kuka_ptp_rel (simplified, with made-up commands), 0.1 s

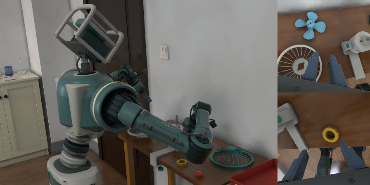R joints 50 46 -55 105 -94 83 54, 424 -134 105, -8 45 -89, -11 -89 -44, 66. L joints 42 57 -28 127 -117 89 27, 461 235 235, 53 -22 -82, -38 -92 0, 21. Torso joints 368. Base. Camera -433 -1238 717, 48 84 -25, 86 -51 -7

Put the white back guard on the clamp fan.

R: PTP_REL {A1 1.72, A2 -2.98, A3 -3.93, A4 0.36, A5 -5.10, A6 2.99, A7 -0.36}
L: PTP_REL {A1 0.06, A2 -0.06, A3 -0.05, A4 0.03, A5 -0.04, A6 0.08, A7 0.05}
